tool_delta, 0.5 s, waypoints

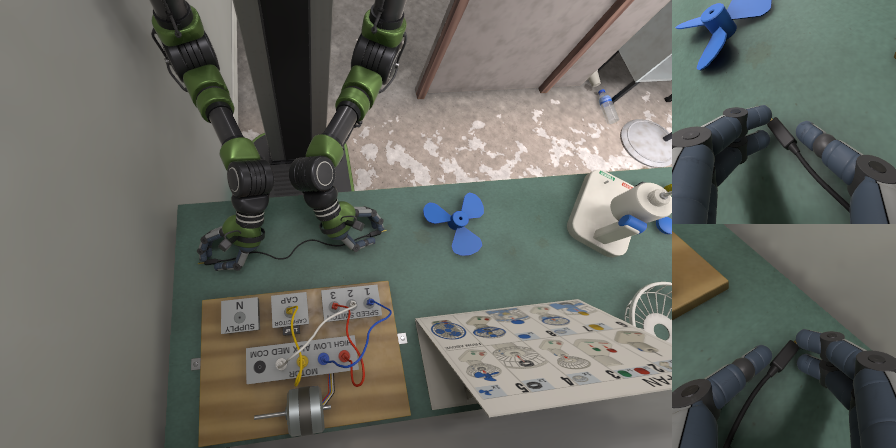R -243 753 174, -69 60 -41, -69 -37 61, 20, tips 0 -19 145, 12 18 147, -12 18 147. L 141 754 248, 80 60 -7, -35 38 -86, 20, tips 0 19 145, 12 -18 146, -12 -19 146. Base. Camera 776, 6 94 34, 100 -6 0

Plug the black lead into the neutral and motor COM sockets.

R492495506501500499491t500505500i500495500m500495500 L491504507499500500491t500496500i500505500m500504500 B500500500
